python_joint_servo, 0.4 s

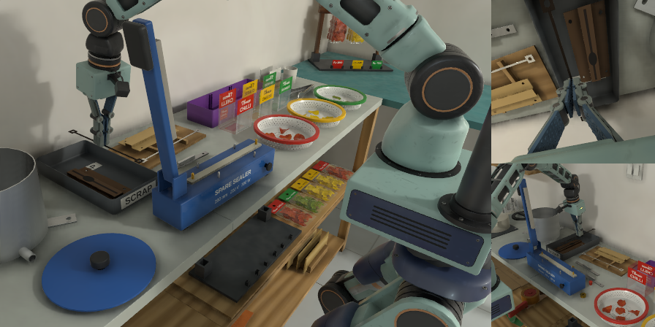R joints -21 52 -3 71 -2 46 20, 667 206 879, 20 0 -98, -2 100 0, 2. Torso joints 345. Base. Camera -65 735 1307, 47 -74 -49, -82 -57 7
arm.servo_j([-0.368, 0.906, -0.050, 1.239, -0.033, 0.809, 0.340])
arm.gripper.move(0.002)
torso.move(0.345)
base.move(0.000, 0.000, 0.000)

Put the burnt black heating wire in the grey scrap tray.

arm.servo_j([-0.367, 0.931, -0.048, 1.244, -0.032, 0.778, 0.340])
arm.gripper.move(0.000)
